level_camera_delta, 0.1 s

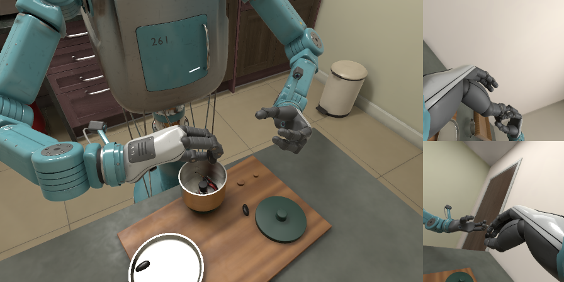R -6 350 326, 72 60 36, 67 -73 -14, 13, tips 15 33 125, 24 61 125, 7 61 126. L 110 337 381, -75 -45 -49, -50 -10 86, 42, tips 15 -18 124, 24 -75 125, 6 -76 125. Base. Camera 633, 0 70 71, 100 0 0

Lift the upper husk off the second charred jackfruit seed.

R515486507493492490487t500505498i500498500m500497498 L500500500500500500499t500500500i500500500m500500500
